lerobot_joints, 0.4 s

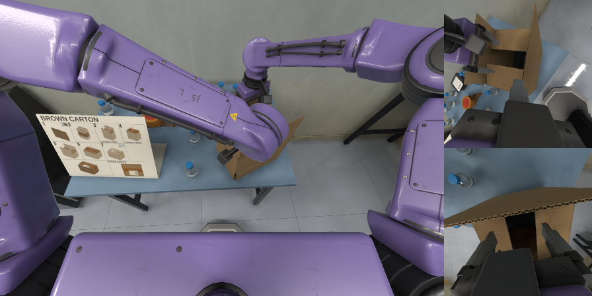R joints 125 16 44 84 -27 -76 39, 550 -100 284, 0 0 -100, 47 -88 0, 94. L joints 139 4 70 119 -73 -66 67, 387 -101 362, 55 -20 -81, -80 -42 -43, 0. Torso joints 838. Base. Head 0 60. Camera 116 0 757, 50 0 -87, 0 -100 0
{"right_j1.pos": 124.8, "right_j2.pos": 15.6, "right_j3.pos": 44.1, "right_j4.pos": 84.5, "right_j5.pos": -27.2, "right_j6.pos": -76.4, "right_j7.pos": 38.6, "right_grip.pos": 100, "left_j1.pos": 138.7, "left_j2.pos": 4.4, "left_j3.pos": 70.1, "left_j4.pos": 118.7, "left_j5.pos": -72.5, "left_j6.pos": -65.5, "left_j7.pos": 66.7, "left_grip.pos": 0, "t1.pos": 837.6, "forward.pos": 0.0, "left.pos": 0.0, "turn_left.pos": 0.0, "pan.pos": 0.0, "tilt.pos": 60.1}

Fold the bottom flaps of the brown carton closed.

{"right_j1.pos": 121.3, "right_j2.pos": 15.8, "right_j3.pos": 41.8, "right_j4.pos": 85.3, "right_j5.pos": -31.9, "right_j6.pos": -70.2, "right_j7.pos": 36.8, "right_grip.pos": 100, "left_j1.pos": 137.5, "left_j2.pos": 0.9, "left_j3.pos": 68.7, "left_j4.pos": 117.8, "left_j5.pos": -75.5, "left_j6.pos": -63.9, "left_j7.pos": 69.5, "left_grip.pos": 0, "t1.pos": 837.6, "forward.pos": 0.0, "left.pos": 0.0, "turn_left.pos": 0.0, "pan.pos": 0.0, "tilt.pos": 60.1}
